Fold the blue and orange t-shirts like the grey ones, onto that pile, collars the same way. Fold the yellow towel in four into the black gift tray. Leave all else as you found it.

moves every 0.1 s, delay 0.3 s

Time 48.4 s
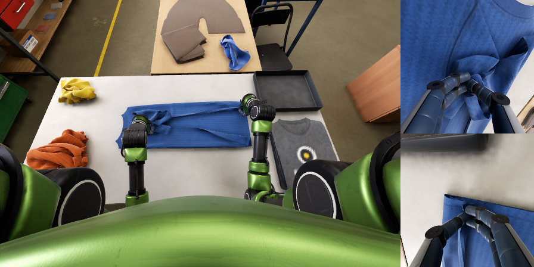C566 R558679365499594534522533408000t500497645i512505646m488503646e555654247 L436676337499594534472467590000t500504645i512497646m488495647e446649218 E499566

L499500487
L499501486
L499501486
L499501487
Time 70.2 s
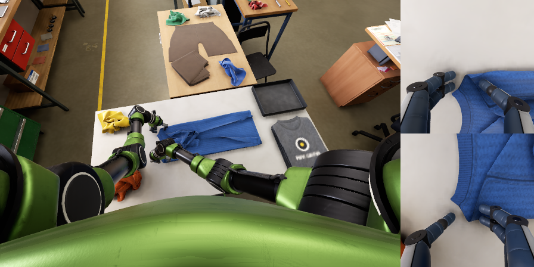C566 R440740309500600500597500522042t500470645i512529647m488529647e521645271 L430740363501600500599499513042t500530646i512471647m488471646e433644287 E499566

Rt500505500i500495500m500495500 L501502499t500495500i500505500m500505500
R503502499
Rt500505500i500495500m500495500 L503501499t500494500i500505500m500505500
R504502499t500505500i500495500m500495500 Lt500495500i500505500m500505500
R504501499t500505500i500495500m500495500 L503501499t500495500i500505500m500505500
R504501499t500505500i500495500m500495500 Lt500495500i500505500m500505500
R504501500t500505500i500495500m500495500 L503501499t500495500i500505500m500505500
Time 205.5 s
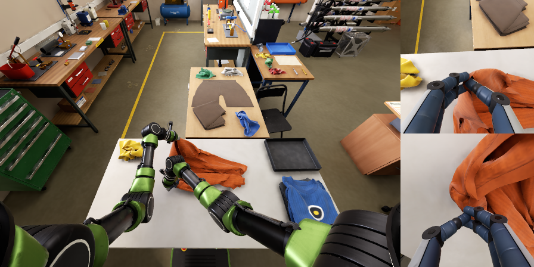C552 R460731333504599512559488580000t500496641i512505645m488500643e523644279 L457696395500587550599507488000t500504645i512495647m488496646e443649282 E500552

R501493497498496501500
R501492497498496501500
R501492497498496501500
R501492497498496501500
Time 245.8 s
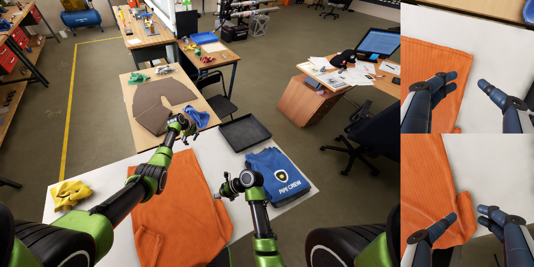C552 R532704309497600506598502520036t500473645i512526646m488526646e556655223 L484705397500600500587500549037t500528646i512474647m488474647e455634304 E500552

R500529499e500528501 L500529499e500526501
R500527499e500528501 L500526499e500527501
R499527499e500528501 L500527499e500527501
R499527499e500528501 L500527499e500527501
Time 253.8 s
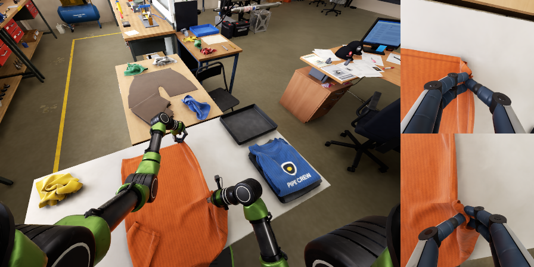C552 R518683302493595531595496532000t500490644i512503646m488503646e565652212 L470697394510599504589489543000t500505645i512494645m488494646e446641298 E500552

hold
hold
hold
hold
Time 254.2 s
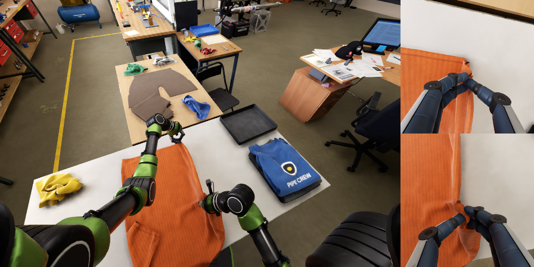C552 R510679299492593537594494534000t500490644i512503646m488503646e573651213 L466696392512599505589487544000t500505645i512494645m488494646e444643295 E500552

hold
hold
hold
R500499498
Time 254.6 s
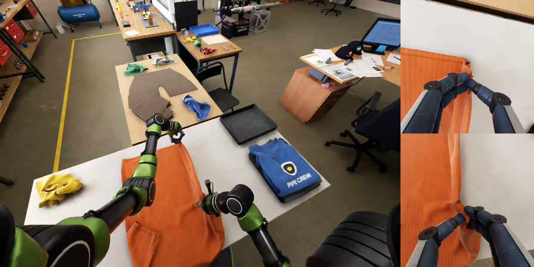C552 R509679299492593537594495534000t500490644i512503646m488503646e573651213 L466696392512599505589487544000t500505645i512494645m488494646e444643295 E500552

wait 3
R500500499
hold
R495501496500500499500 L498499498500500499500
R485503492499500497500 L493500496501499498500
R476506488498499495500 L489502494501499497500
R472508486498499494500 L487504493502499496500
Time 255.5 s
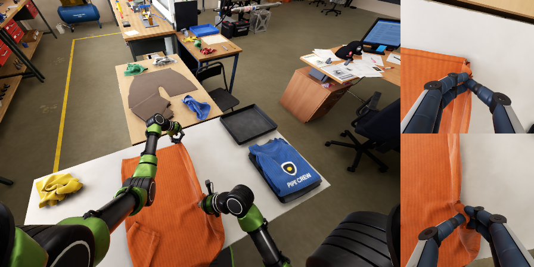C552 R509679298492593537594495534000t500490644i512503646m488503646e573651213 L466696392512599505589487544000t500505645i512494645m488494646e444643295 E500552

R471510486497499494500 L486505493502499496500
R471513486497499494500 L487505493502498496500
R472515486496499494500 L487506493502498496500
R473517486496499494500 L488508494502498495500
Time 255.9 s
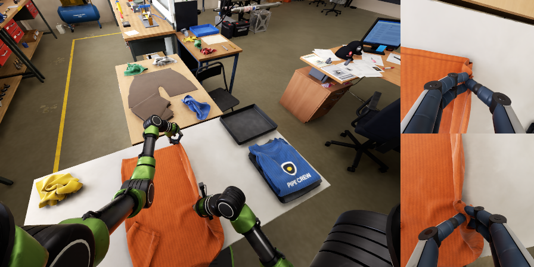C552 R503680295496593535593491534000t500490644i512503646m488503646e575653219 L463697391515599506588484545000t500505645i512494645m488494646e442644293 E500552

R475519487496500493500 L488509494502499495500
R477521488495500493500 L489510494502499495500
R478524489495501493500 L490511494502499495500
R480526490494501494500 L490512495501499496500
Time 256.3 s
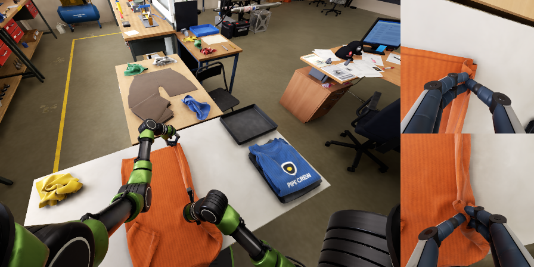C552 R494685291503595532592486536000t500490644i512503646m488503646e574655228 L459699389520598509586478546000t500505645i512494645m488494646e440646290 E500552

R482527491495501494500 L492512495501499496500
R485528492495501494500 L493513496502499496500
R487530492495500494500 L494513496502499496500
R488530493495500495500 L494514496502499496500
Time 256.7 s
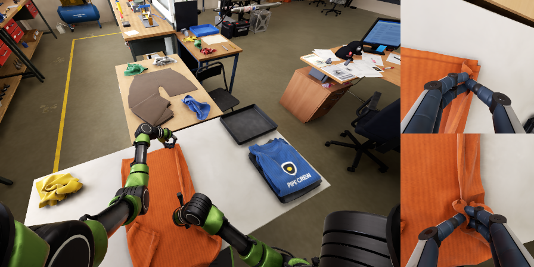C552 R487693287511596526591480536000t500490644i512503646m488503646e568657235 L456703387525596511584472547000t500505645i512494645m488494646e439647287 E500552

R490525494496500496500 L495511497
R494516496
hold
L501500499
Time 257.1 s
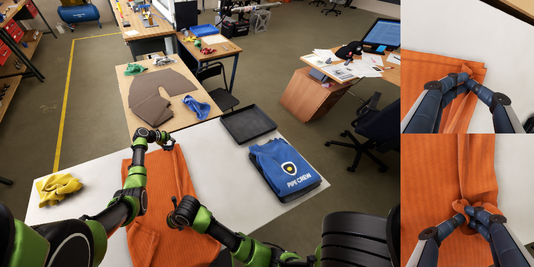C552 R482703285518596521590475537000t500490644i512503646m488503646e563658239 L453707386530595513582468547000t500505645i512494645m488494646e437647287 E500552

hold
R501499499
hold
hold
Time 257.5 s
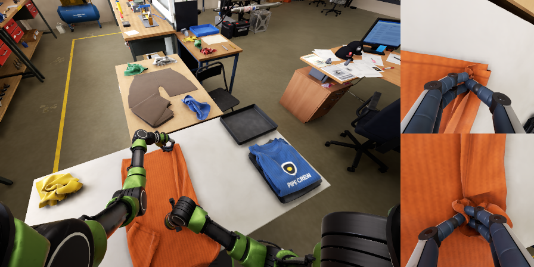C552 R480707284520596519589474537000t500490644i512503646m488503646e561658240 L453709386531594514582467547000t500505645i512494645m488494646e437647286 E500552

hold
L501499499
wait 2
R499500498t500524486i500481489m500482490 Lt500475484i500518490m500518490
R497500498t500509495i500497496m500498497 Lt500493494i500504497m500503497
R496499497t500490500i500517499m500517500 L499499498t500515500i500486501m500486501
R496498497t500482502i500523501m500523501 L499498498t500521501i500480501m500480501
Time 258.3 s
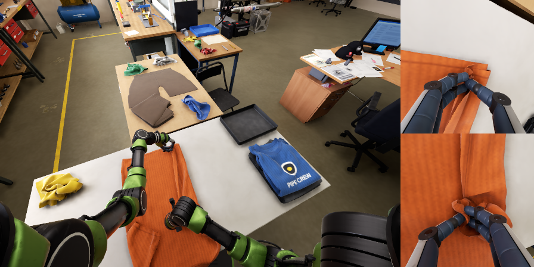C552 R480707284520596519589474537000t500490644i512503646m488503646e561658240 L453709386531594514582467547000t500505645i512494645m488494646e437647286 E500552

R497498497t500479502i500524501m500524501 L498498498t500525502i500478502m500479502
R497498498t500489502i500513501m500513501 L498498498t500513501i500488501m500488501
R498498498t500497500i500504500m500504500 L497498497i500496500m500496500
R499498498 L497497497
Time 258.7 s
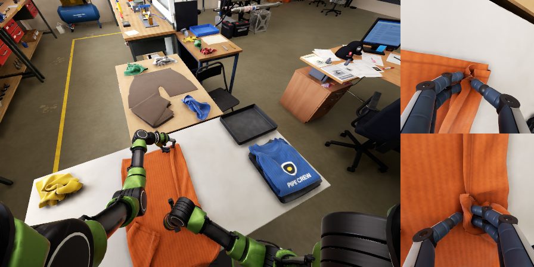C552 R479707284520596519589474537030t500475645i512523647m488523646e560658240 L452709386531594514582467547029t500523645i512477646m488477646e437647286 E500552

R500497499i500499500m500499500 L496496497t500499500
R500496499 L496495497
R501492500500500503500 L496492497499500502500
R502486500501500505500 L496487496498500504500
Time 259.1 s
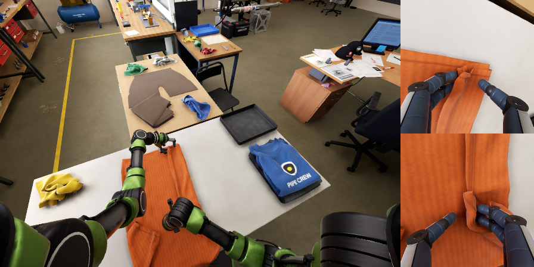C552 R478706283520596519589474537038t500472645i512527647m488527647e560658241 L451709385531594514582467547038t500528645i512473646m488473647e437647286 E500552

R503480501501500507500 L495480495497500506500
R504475502502499508500 L495474493497500507500
R504473503502499508500 L494470492497500508500
R505474503502499508500 L493470490497500508500
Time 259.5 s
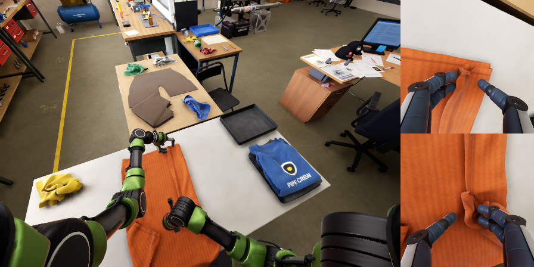C552 R478703283517597519590477537037t500472645i512527647m488527646e561658240 L450706384528595513583469547037t500528645i512473646m488473647e437648285 E500552

R506478504501499507500 L492471488498500507500
R506481505500499506500 L491474485499500507500
R507484506500500504500 L489476481500500507500
R508485507500500503500 L487477478501500507500
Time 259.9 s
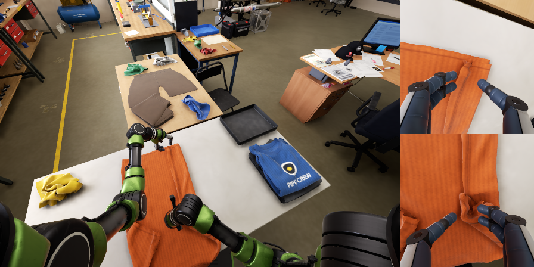C552 R479694285506598521592486538037t500472645i512527647m488527646e565657237 L447695381519598509585479548037t500528645i512473646m488473647e437649283 E500552

R510486509500500503500 L486477473502500506500
R511487510500500503500 L484477469502500506500
R512488512499500504500 L483478465501499506500
R513489513 L481479462501499507500
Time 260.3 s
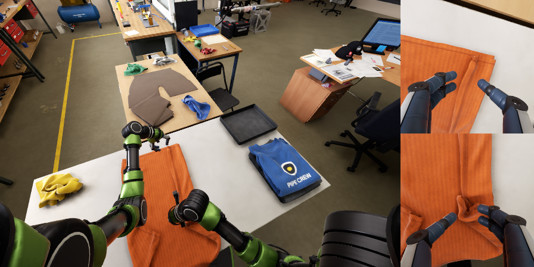C552 R481690287502598521592490538037t500472645i512527647m488527646e566657236 L443689376512599510586485548037t500528645i512473646m488473647e438651279 E500552

R514489514500500504500 L481479458501499507500
R515490515500500503500 L480480455501500507500
R516492516500500503500 L478480451501500507500
R517493517500500503500 L477481448501500506500
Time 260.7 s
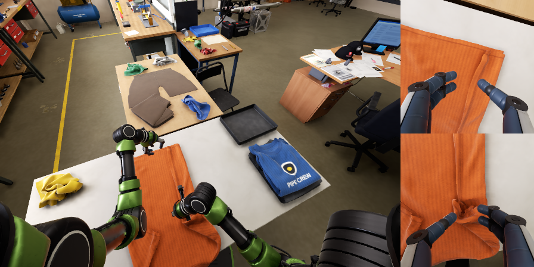C552 R485686291498598520592494538037t500472645i512527647m488527646e566657235 L437682365505599512587490549037t500528645i512473646m488473647e438654270 E500552

R517495518499500504500 L475481445502500506500
R517496518 L475483446501500506500
R513498513500500502500 L482487460501499505500
hold
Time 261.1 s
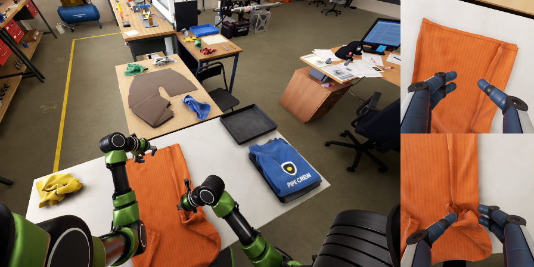C552 R490683297494598519592498538037t500472645i512527647m488527646e565657233 L429675349498599514587495549037t500528645i512473646m488473647e440657259 E500552

hold
hold
hold
hold
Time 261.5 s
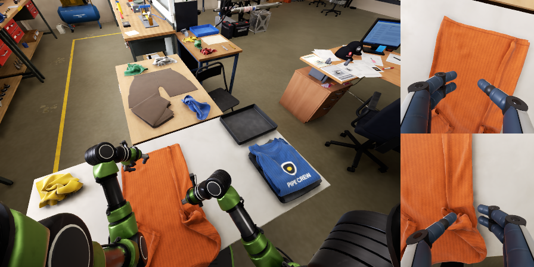C552 R494682302491598519592501538037t500472645i512527647m488527646e563657232 L424671337493598516587498549037t500528645i512473646m488473647e442658250 E500552

R501507492498502499500t500502500i500498500m500498500
R502514485495504498500t500509497i500493498m500493498
R503520480493505498500t500504499i500497499m500497499
R503522479493505498500t500510497i500492498m500492498
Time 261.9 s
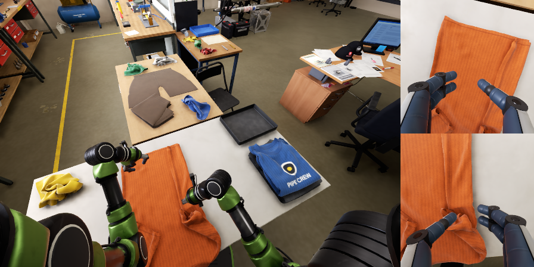C552 R494683301492598519593500538036t500473645i512526647m488526646e564657232 L423671337492598516587499549037t500528645i512473646m488473647e442658250 E500552

R503524480492505497500t500496502i500502501m500502501
R503525481491506497500
R502526485491507497500t500494502
R502527488491507497500
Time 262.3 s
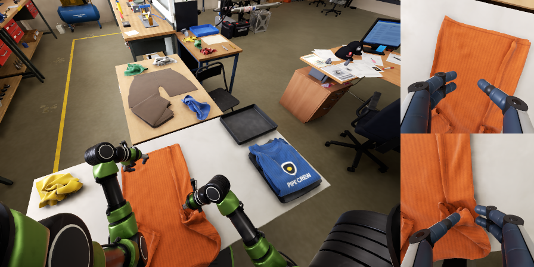C552 R495690295496599511595501532023t500480643i512520645m488520645e567656229 L423671337492598516587499549037t500528645i512473646m488473647e442658250 E500552

R502529491
R501530494
R501531496
R501529498499500500500
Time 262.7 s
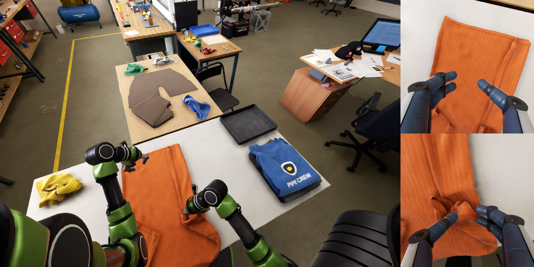C552 R496698291499600502597500526032t500475645i512524646m488524646e567656228 L423671337492599515587499549037t500528645i512473646m488473647e442658250 E500552

R501521498
R501511499500500500500
hold
hold
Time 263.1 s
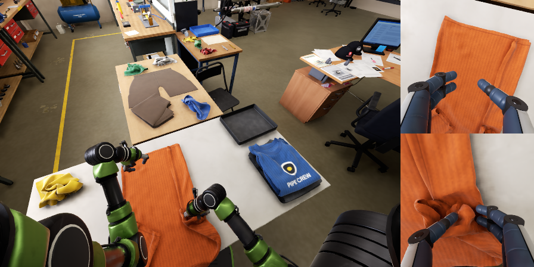C552 R496708290500600500597500525032t500475645i512524646m488524646e568656228 L423671337492598516587499549037t500528645i512473646m488473647e442658250 E500552

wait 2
Rt500504500i500496500m500497500
Rt500505500m500496500
Ri500495500m500496500
Rt500505500i500495500m500496500
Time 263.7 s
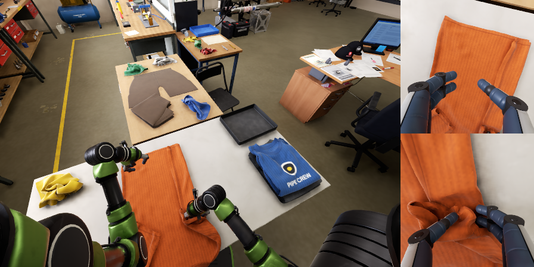C552 R496710290500600500597500525032t500475645i512524646m488524646e568656228 L423671337492599515587499549037t500528645i512473646m488473647e442658250 E500552

Rt500505500i500496500m500496500
Rt500505500i500495500m500496500
Rt500505500i500495500m500496500
Rt500505500m500496500
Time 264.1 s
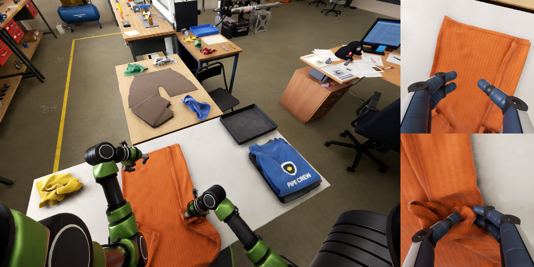C552 R496710290500600500597500525021t500480645i512518646m488519646e568656227 L423671337492599515587499549037t500528645i512473646m488473647e442658250 E500552

Rt500505500i500495500m500496500
Rt500505500i500495500m500496500
Rt500505500i500495500m500496500
Rt500505500i500495500m500495500
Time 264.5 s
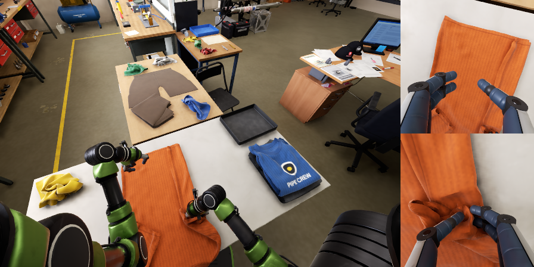C552 R496710290500600500597500525010t500486645i512513646m488515646e568656227 L423671337492599515587499549037t500528645i512473646m488473647e442658250 E500552

Rt500505500i500495500m500495500
Rt500506500i500494500m500495500
Rt500502499i500493499m500494499
Ri500492498m500493499
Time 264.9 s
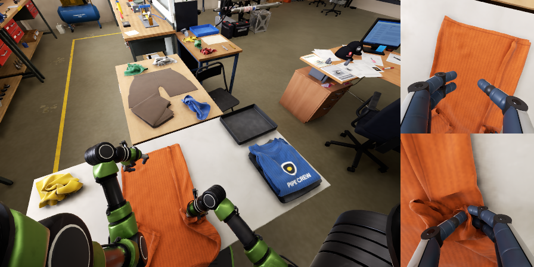C552 R496710290500600500597500525002t500491646i512509647m488511647e568656227 L423671337492599515587499549037t500528645i512473646m488473647e442658250 E500552

Ri500496498m500492499
hold
Rm500492499
Rt500515493i500488495m500489495
Rt500526486i500479490m500481489
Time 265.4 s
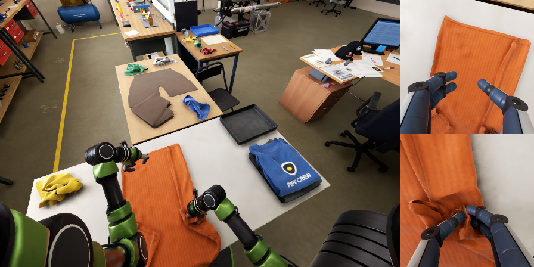C552 R496710290500600500597500525001t500489647i512507648m488507648e568656227 L423671337492599515587499549037t500528645i512473646m488473647e442658250 E500552

Rt500534478i500473485m500475484
hold
hold
R499500499
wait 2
R500499498
hold
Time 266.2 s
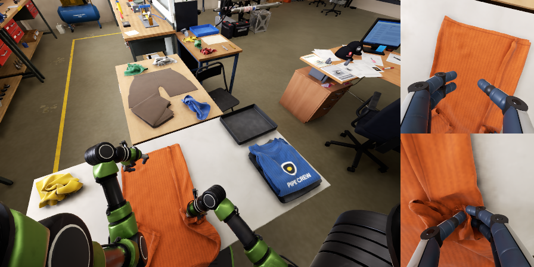C552 R496710290500600500597500525000t500490646i512506647m488506647e568656228 L423671337492599515587499549037t500528645i512473646m488473647e442658250 E500552

hold
R500500499
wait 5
R498491497502500501500
R496482496504499501500
R495475495505498502500
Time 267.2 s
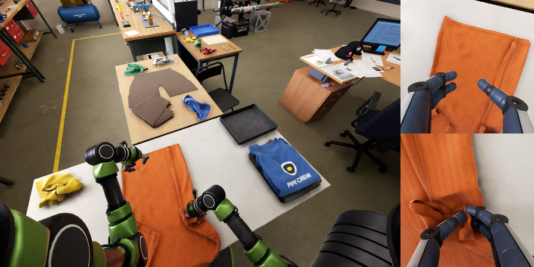C552 R496710289500600500597500525000t500490646i512506647m488506647e568656228 L423671337492599515587499549037t500528645i512473646m488473647e442658250 E500552

R494472495505498502500
R494472494505498503500
R495474495505498502500
R496481495504498502500
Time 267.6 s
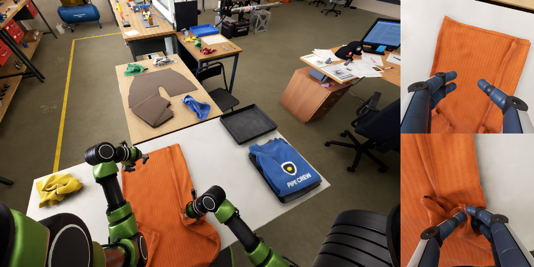C552 R494704289499600504596500526000t500490646i512506647m488506647e570656227 L423671337492598516587499549037t500528645i512473646m488473647e442658250 E500552

hold
hold
hold
hold
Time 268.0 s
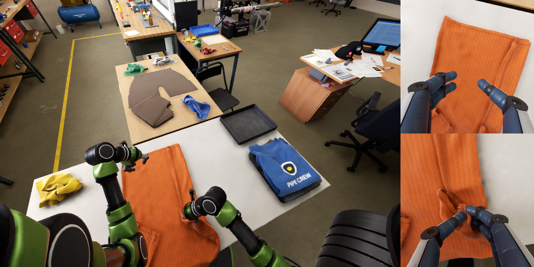C552 R493697287496600509596501528000t500490646i512506647m488506647e571655227 L423671337492599515587499549037t500528645i512473646m488473647e442658250 E500552

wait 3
R493498494
R485497488500499500500
R479496483500498500500
R477497481500497500500
R477497481500497500500
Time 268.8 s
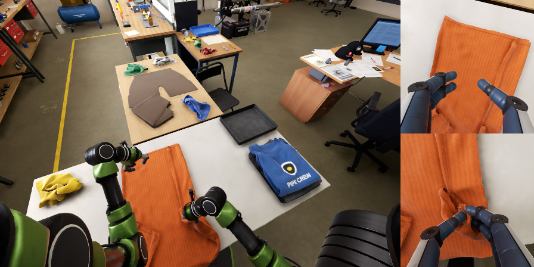C552 R492696287496599509596501529000t500490646i512506647m488506647e572655227 L423671337492598516587499549037t500528645i512473646m488473647e442658250 E500552

R476498481500497500500
R477499481
R477501480499498500500
R477504481499498500500
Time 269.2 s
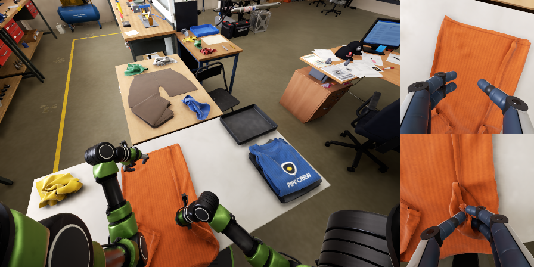C552 R485695281496599509595501531000t500490646i512506647m488506647e572656231 L423671337492599515587499549037t500528645i512473646m488473647e442658250 E500552

R478508482498497499500
R480512482
R481514483498498499500
R483517484498498499500
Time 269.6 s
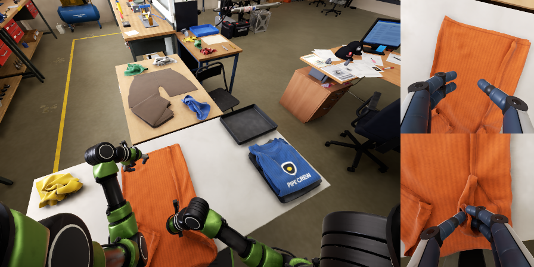C552 R477695275496600509594501533000t500490646i512506647m488506647e570657235 L423671337492599515587499549037t500528645i512473646m488473647e442658250 E500552

R483519485498498500500
R484520485498498500500
R485520486498498500500
R490514490
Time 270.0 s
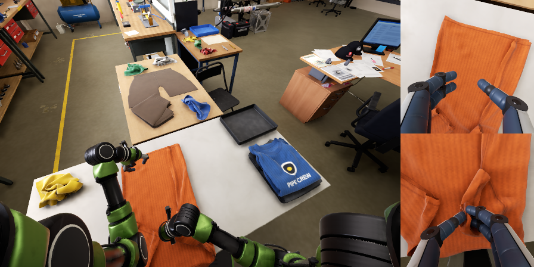C552 R469701269498600507593500536000t500490646i512506647m488506647e565657239 L423671337492599515587499549037t500528645i512473646m488473647e442658250 E500552

hold
hold
hold
hold
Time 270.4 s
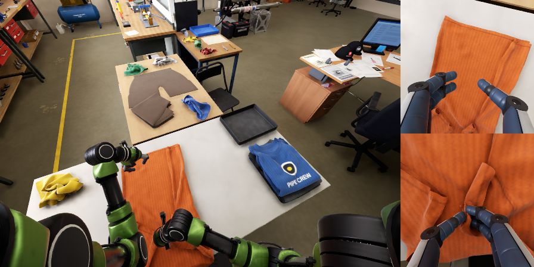C552 R465707266498600505593500538000t500490646i512506647m488506647e563658240 L423671337492599515587499549037t500528645i512473646m488473647e442658250 E500552

hold
R500500499
hold
R501499499
R507492502501500500500
R515483505503501501500
R522476508504501502500
R525473509504501502500
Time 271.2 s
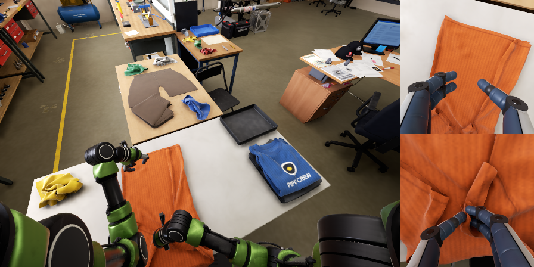C552 R465707265498600505592500538000t500490646i512506647m488506647e563658240 L423671337492599515587499549037t500528645i512473646m488473647e442658250 E500552

R528474510504501502500
R528475510505502502500
R530477511505502502500
R531478512505502502500
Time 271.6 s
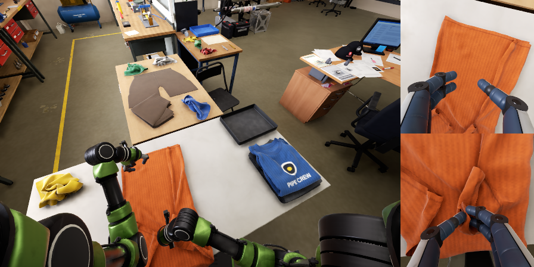C552 R470701268496600508593501537000t500490646i512506647m488506647e568657238 L423671337492599515587499549037t500528645i512473646m488473647e442658250 E500552

R532481513505502502500
R533483513505502502500
R534486513505502502500
R534488514504502502500
